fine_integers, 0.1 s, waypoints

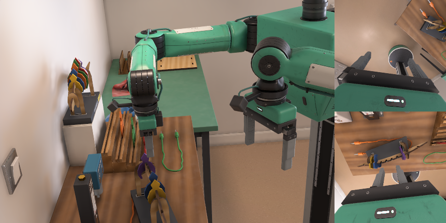R 640 -30 232, 0 0 -100, -37 -93 0, 34. L 528 349 374, 0 -1 -100, -1 -100 1, 110. Camera 1054 951 852, -40 -81 -43, -88 47 -7
64042,-2997,23176,30852,-5913,52,3418,52801,34877,37394,31289,-112,13,11000

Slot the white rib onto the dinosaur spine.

60641,-12663,23535,29692,-10148,-47,3418,52797,34875,37401,31406,27,-36,11000
